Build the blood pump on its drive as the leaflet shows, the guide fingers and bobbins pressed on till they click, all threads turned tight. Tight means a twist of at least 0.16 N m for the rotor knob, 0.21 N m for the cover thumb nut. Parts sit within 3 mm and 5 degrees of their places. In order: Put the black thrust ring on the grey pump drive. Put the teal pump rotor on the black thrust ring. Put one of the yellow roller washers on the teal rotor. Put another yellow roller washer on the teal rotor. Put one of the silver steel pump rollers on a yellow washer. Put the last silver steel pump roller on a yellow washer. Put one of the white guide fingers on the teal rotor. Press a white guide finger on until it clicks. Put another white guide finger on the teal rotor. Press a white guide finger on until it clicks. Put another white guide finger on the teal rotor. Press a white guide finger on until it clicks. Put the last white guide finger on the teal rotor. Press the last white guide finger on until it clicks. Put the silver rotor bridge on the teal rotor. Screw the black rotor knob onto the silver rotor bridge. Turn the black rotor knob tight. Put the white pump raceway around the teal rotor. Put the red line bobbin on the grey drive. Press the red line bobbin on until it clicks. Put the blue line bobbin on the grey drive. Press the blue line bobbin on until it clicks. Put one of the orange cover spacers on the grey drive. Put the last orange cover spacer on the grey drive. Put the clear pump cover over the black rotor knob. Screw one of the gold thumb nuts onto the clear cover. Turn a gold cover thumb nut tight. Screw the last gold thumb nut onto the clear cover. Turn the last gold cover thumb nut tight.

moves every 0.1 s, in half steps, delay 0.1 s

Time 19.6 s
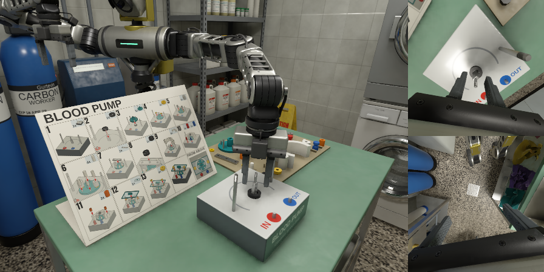C523 R375534481500600500595500470110e316491520 L531582376500600500597500476037e528518447

L500452558500510500500
L499488582500516500500
L497514600500520500500
L496522606502520502500
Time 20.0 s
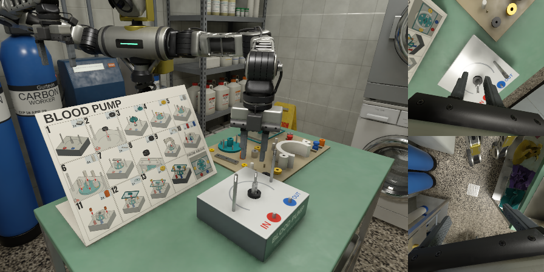C523 R375534481500600500595500470110e316491520 L531575390501600499594499466034e542513459

L496522608502520502500
L496522608502520500500
L496524610502520500500
L496524610502520500500e531520593
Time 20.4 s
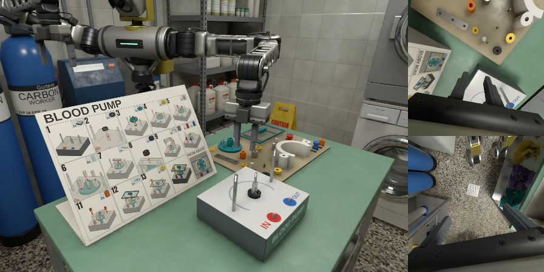C523 R375534481500600500595500470110e316491520 L530580414500600499588499452034e555517478

L496522608502520500500e523528593
L496522608502520502500e517524593
L496522608502520502500e511518600
L496522608502520500500
